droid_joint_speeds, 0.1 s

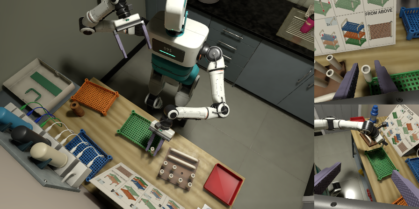R joints 100 50 -29 130 -62 96 37, 289 -107 425, 38 59 -71, 84 -54 0, 128. L joints 55 34 -53 102 -149 78 47, 638 169 113, 70 -5 -71, -8 -100 -1, 40. Torso joints 347. Base. Camera 862 312 1163, -42 -22 -88, -48 88 1

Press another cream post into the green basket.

[0.00, -0.01, -0.01, 0.00, 0.00, 0.00, 0.00, 0.00, 0.20, 0.14, 0.17, 0.16, 0.29, 0.25, -0.11, 0.69, 0.000, 0.000, 0.000, 0.00]
